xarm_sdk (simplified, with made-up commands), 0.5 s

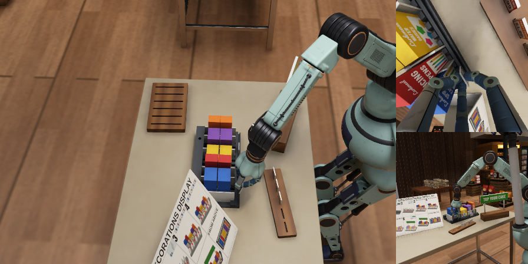R 457 344 76, 23 -1 -97, -51 85 -13, 2, tips 0 -7 147, 11 7 147, -7 4 147. Base. Camera 494 1274 1389, 7 -65 -75, -100 -8 -2
arm.set_servo_cartesian([456.6, 343.5, 75.6, -172.7, 11.1, -148.0])
arm.set_gripper_position(13)
arm.move_thumb(0.0, -6.6, 146.9)
arm.move_index(10.6, 6.6, 147.0)
arm.move_middle(-7.1, 4.1, 146.8)
base.move(0.0, 0.0, 0.0)

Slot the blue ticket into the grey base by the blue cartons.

arm.set_servo_cartesian([454.3, 342.4, 62.6, -170.5, 13.2, -147.5])
arm.set_gripper_position(0)
arm.move_thumb(0.0, -2.8, 144.9)
arm.move_index(5.3, 2.7, 143.8)
arm.move_middle(-3.2, 1.9, 144.8)
base.move(-0.1, -0.1, 0.0)
